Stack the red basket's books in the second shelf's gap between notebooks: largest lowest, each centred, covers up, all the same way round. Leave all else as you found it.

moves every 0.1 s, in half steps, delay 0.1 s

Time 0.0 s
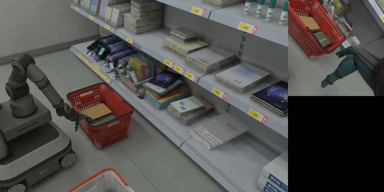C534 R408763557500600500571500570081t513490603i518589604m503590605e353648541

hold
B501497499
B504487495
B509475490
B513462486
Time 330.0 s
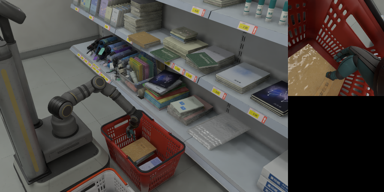C534 R480809581519595476441531575045t513510605i517568605m504568605e431704584

R500520500
R500542500498500499500
R501562498495500497500
R503568499490498493500
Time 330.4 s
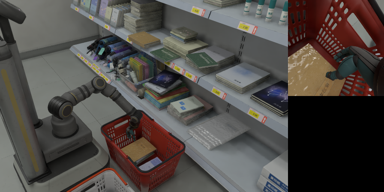C534 R480812581519595476441531574045t513510605i517568605m504568605e432708584

R503562499483498486500
R500552500477500480500t500502500i500498500m500498500e467540524
R501538498470500476500t500505500i500497500e452534533
R502528497465500473500t500502500i500498500m500498500
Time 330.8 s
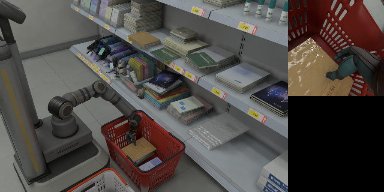C534 R480822580526591467443542571044t513511605i517567605m504567605e428715586

R506518494462500470500t500502500i500499500
R507512493462500470500t501509499i500493499m500496499
R510508488463500469500t500502500i500498500m500498500
R512504486465500470500t500504500i500495500m500495500
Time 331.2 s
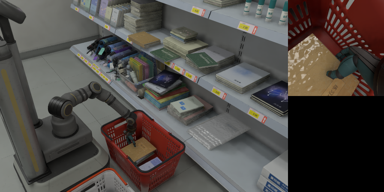C534 R482825578541575448453566558033t513517604i517562605m504564605e419721591

R508498491472500477500t500498500i501497500m500496500
R504490498482500484500i501495500m500495500
R499482502489500491500i500496500m500495500
R499476502493500493500t500503500i500499500m499500500
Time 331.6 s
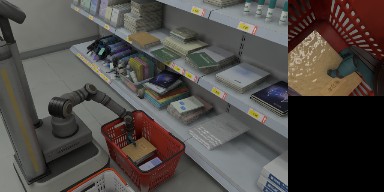C534 R483823577548563439461578549030t513516604i518558605m504559605e412724594

R499472502493498496500t501513498i499494498m500498499
R499472502493500496500t501518496i499491497m500497498
R499472502493500496500t502522493i499487496m500494498
R500474500493500496500t502519493i500488496m500494498
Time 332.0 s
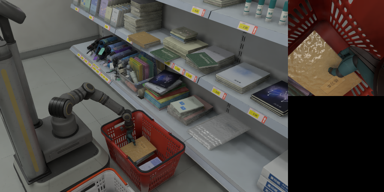C534 R483819578550559437463580546009t514532601i517551603m504555603e409723595

R500480500t501516493i500486495m500492498
R500488500t501514494i500484494
Rt501514494i499484494m500493499
Rt501516493i499483494
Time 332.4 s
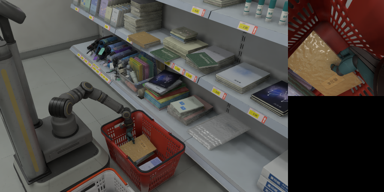C534 R483817577551558436464582545004t514534601i518550604m503552603e408722596

Rt502518492m501493498
Rt502519491i501482493m501493497
Rt502520491m500492497
hold
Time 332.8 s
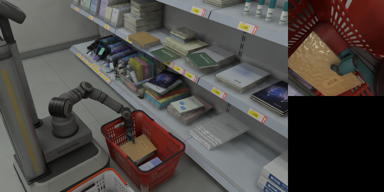C534 R483817577551557436464582545004t515533602i523548604m504550604e408722596

hold
Rt501522489i491484492
hold
hold
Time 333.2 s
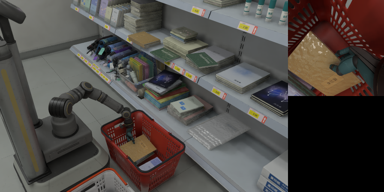C534 R483817577551557436464582545004t515532602i525547604m503550604e408722596

R502484497t501522490i491483491m501493497
R503470495497500501500
R507454490
R509448489497500498500
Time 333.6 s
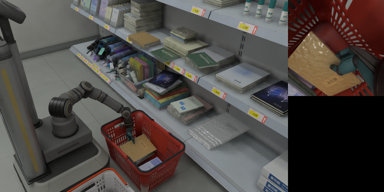C534 R483813577551557436464582544003t514533602i520549604m503550604e407720596

R509438489497500498500t504521489
R509428489497500498500
R508412488497500498500
R505396484
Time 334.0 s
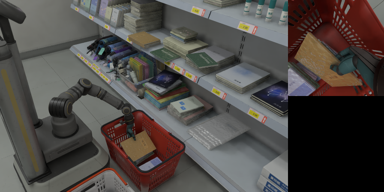C534 R485804575552556435465583543003t514532603i519547604m504549604e406714597

R510382466495500497500t505523488i497484493
R517374444493502496500
R523370422490502493500
R527364408488500492500t505525488i494484492m500494498
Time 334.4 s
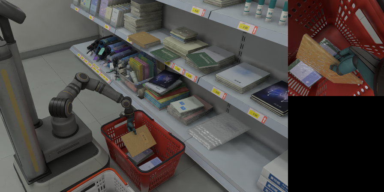C534 R487786570553553434466585541004t514531603i522545604m504549604e403703598

R528358403488496490500
R525350411488492490500
R516342432489482491500
R508332455491472492500e460426484
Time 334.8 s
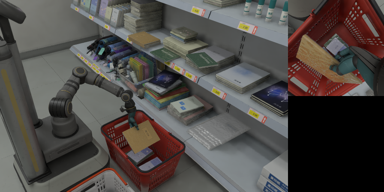C534 R491763555557546432470589535004t514531604i520546604m504548604e402692596

R498328484492460495500t506526487
R489328510495450497500
R481332536497440498500
R474338555498434499500
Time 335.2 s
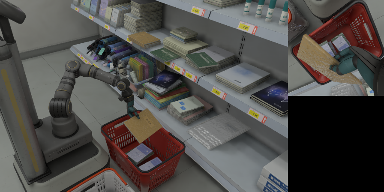C534 R491733554575543449465590524004t514531604i520546604m504548604e392678592

R471342567498430499500
R470344571499430502500
R471344574499430502500
R472344575499428502500
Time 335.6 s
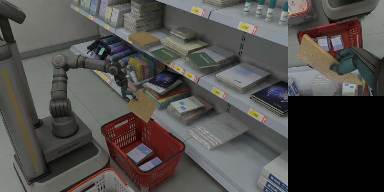C534 R487711565587543476458590510004t514531604i520546604m504548604e380667583

R472344575500428500500t507526486
R474344576500428500500
R474344576500428500500e501446433
R477346576500428500500e516448432
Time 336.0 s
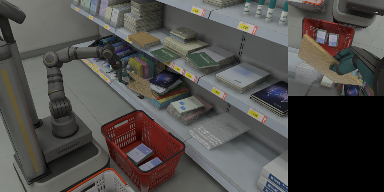C534 R483687578589544511457590493004t515531604i520546604m504548604e376659573

R479354572502432501500e531452434
R481366566502438501500e544458440
R484382557502446501500e550466449
R487400549503454499500e550474456
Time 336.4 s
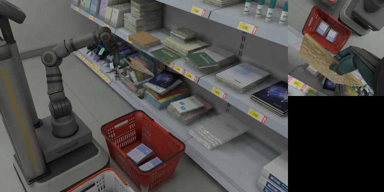C534 R479664590579545542461589478003t515531603i520546604m504548604e382651563

R491432532501470498500e537484469
R496462517501484498500e519492482
R498484506e507498493
hold
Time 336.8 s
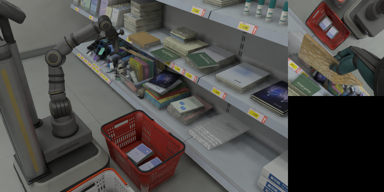C534 R477654595571545555465589472003t515531603i520546604m504548604e387649560

hold
hold
hold
B500506500
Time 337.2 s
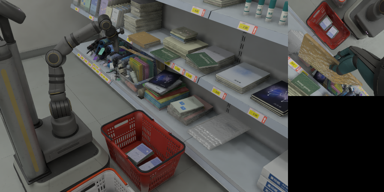C534 R477654596571544555465590472003t515531603i520546604m504548604e387649560

B501516499
B502529497
B503539496
B503549496
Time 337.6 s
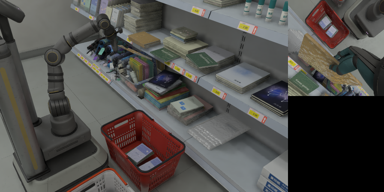C534 R471654604571544555465590473003t515531603i520546604m504548604e381649568

B504556495
B504562495
B505566494
Rt507527485m501496498 B505568494
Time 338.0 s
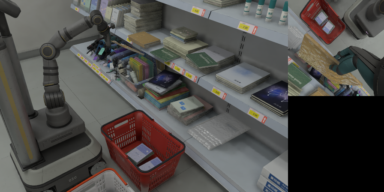C534 R458654623572544554465590473003t515531603i520546604m504548604e367649589

B505568494
R500500500501500498500 B504565495
B504560495
Ri496483491m500497499 B503553495
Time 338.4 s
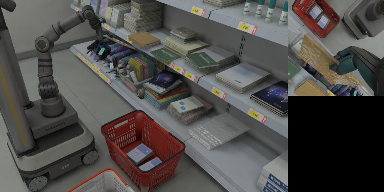C534 R445654642573544552464590474003t516531603i520546604m505548604e352650612

R503498499 B503545496
B502535497
Rt506526486i498484492 B502523498
B501511499
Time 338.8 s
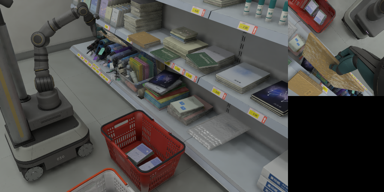C534 R436654657574544552465590474003t517532603i518548604m505548604e344650625

B505504500
Rt504525486i497481491 B516502500
B532505500
B545507500
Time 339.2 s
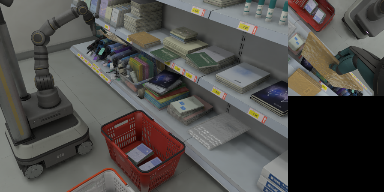C534 R439654660574544552465590475003t517532603i518548604m505548604e349650630

Ri500483492m500498499 B554509500
B558509500
Rt501523488i502484494m500499500 B558510500
Rt499521489i503486495m500495498 B554509500
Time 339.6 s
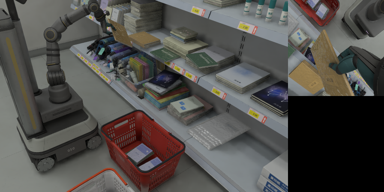C534 R457654679574544552464590474000t523537601i514549605m504547603e366650647

Rt496517491i503484493 B545507500
Rt494515492i501481491 B532505500
Rt494517491i501477490m500496499 B517503499
Rt492518491i498475489m500497500
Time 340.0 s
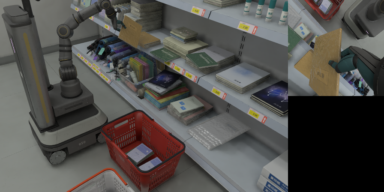C534 R467654689573544552464590474000t525537601i519551606m504544602e376650658

hold
Rt491519490i500477489
hold
Rt489520490i500478490
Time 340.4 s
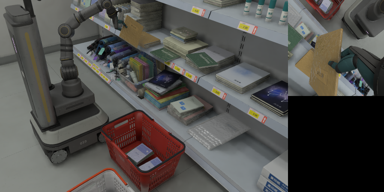C534 R468654689574544552464590475000t525537601i517550606m504542603e376649658

hold
Rt488520490i500477489m500499499
hold
Rt488519490
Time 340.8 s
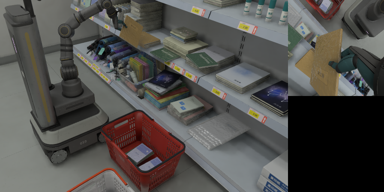C534 R468654689574544552464590475000t523537602i515550606m504542603e376649658

Rt487519490
hold
Rt486519489
hold
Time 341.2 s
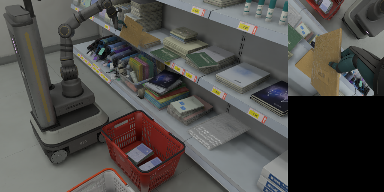C534 R468654689574544552464590475000t522537602i515550606m504543603e376649658

R502500501499498497500
R505504503496492491500t486520488i502476488
R510508506494484483500
R513510510493478477500
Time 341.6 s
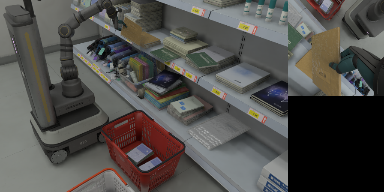C534 R468654690573543553467590473000t519535603i515550606m504545604e375650658

R515512511492474474500t488522488i501477489m500493496
R515512511492474474500
R515512511490474473500t496524488i500481491m500489495
R516512512490474473500t503524489i500486493m500487494
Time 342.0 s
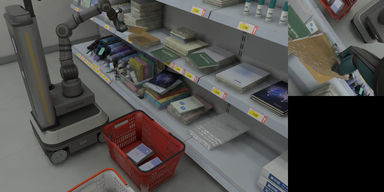C534 R470656692570534562486593465000t499534601i517540602m504550605e371650658

R516512512490474473500t511522491i500492496m500486493
R517512510492474474500t516520493m500482491
R516512512492474474500t519520492i500493496m499487494
R516512512490474473500
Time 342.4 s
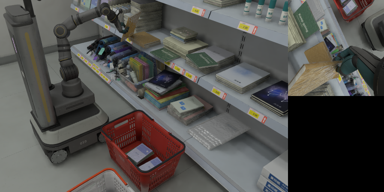C534 R472658694566529569502592460000t497537600i519537601m504551606e368650658

R515512511490474473500
R516514512490476473500t517521491i499489494
R516514512492476474500
R518514513490474473500e496492479
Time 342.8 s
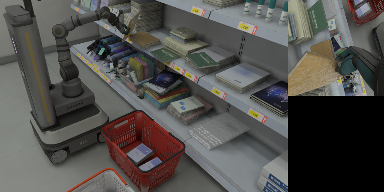C534 R474659696559523577521588457000t497536600i517539602m502551606e366650656

R518514513490474473500e499490474
R518514513490474473500
R515514514492476474500t515522491i498486492m502488494
R511510509492484482500
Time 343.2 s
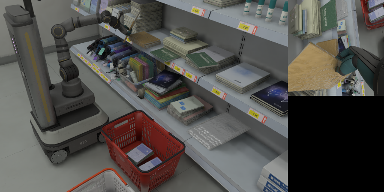C534 R477661698550518585542581458000t499535601i518542604m502550606e366648652

Rt513522490i498484490
hold
hold
Rm500490495
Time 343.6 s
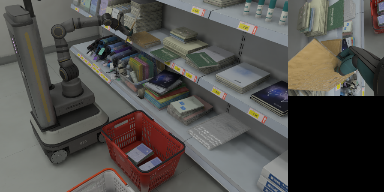C534 R477662699547518586547578459000t499535601i518542603m504549606e366648651

hold
R502500501500500500500
R502492501501502505500
R503486499506504510500t512522491i499483490
R505490499507508516500
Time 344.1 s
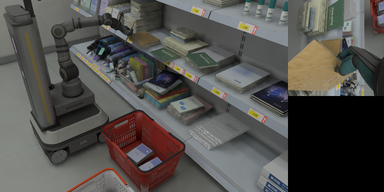C534 R478661699547518586544580460000t498535600i517541603m503549606e367648651

R506498497508510518500
R505508499508512521500
R505512499509512524500
R507514500511512525500
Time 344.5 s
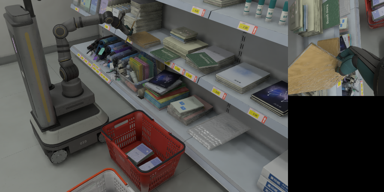C534 R478662699550519585533586461000t497536600i517540603m503549606e370647651

R507516500512512528500
R507518500513514529500e527500505
R506520501512514530500t512521492i499485491e526502506
R506522501512514530500
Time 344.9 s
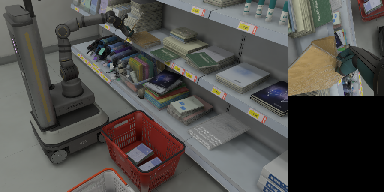C534 R479664698552522583516592466000t497536600i517540602m503549606e374647651

R506522501513514533500
R507522500513516533500
R507522500513516533500
R507522500513516533500
